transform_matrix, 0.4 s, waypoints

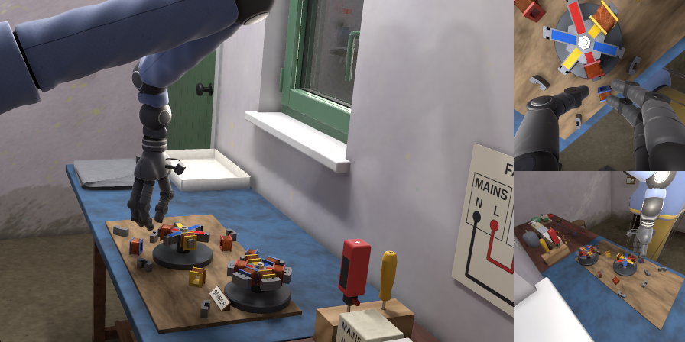R 544 137 109, 0 -2 -100, -77 -64 1, 32, tips 0 -29 177, 15 29 179, -15 23 177. Base. Camera 141 -1367 690, 40 88 -27, 92 -39 8
matrix: 0.641 -0.767 0.000 0.544 -0.767 -0.641 -0.017 0.137 0.013 0.011 -1.000 0.109; gripper: 0.032; thumb: 0.000 -0.029 0.177; index: 0.015 0.029 0.179; middle: -0.015 0.023 0.177
base: 0.000 0.000 0.000

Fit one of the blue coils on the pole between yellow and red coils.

matrix: 0.665 -0.747 0.001 0.498 -0.747 -0.665 0.005 0.160 -0.004 -0.004 -1.000 0.095; gripper: 0.034; thumb: 0.000 -0.030 0.177; index: 0.015 0.028 0.178; middle: -0.015 0.027 0.178
